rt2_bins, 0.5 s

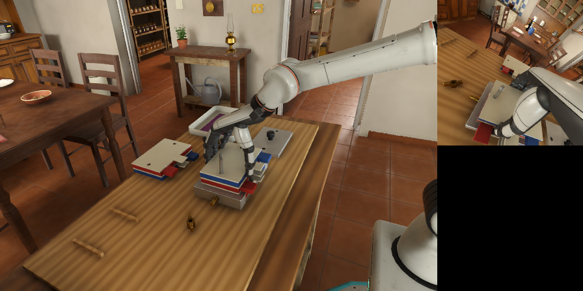R 599 34 99, 1 11 -99, 99 -11 0, 115, tips 22 0 177, 30 135 178, 6 138 178, -18 140 173, -39 134 153. Base. Camera 302 627 566, 41 -75 -52, -89 -46 -5

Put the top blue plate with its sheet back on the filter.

0 128 128 127 128 128 128 24 128 98 128 129 146 127 128 140 128 127 137 127 128 131 126 128 128 128
